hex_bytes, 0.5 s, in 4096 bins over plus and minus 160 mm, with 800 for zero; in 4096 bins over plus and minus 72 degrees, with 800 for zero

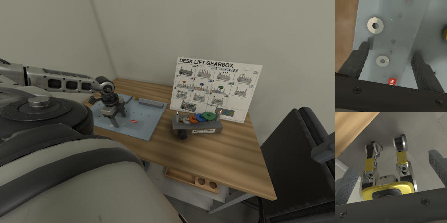R 254 144 30, 0 100 0, 71 0 -71, 110. L -252 437 403, 1 100 2, 23 -2 97, 66. Base. Head 45 43. Camera 468, 0 68 73, 100 0 0

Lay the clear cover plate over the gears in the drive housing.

80080080080080080000080080084B800800800C39800800800800800
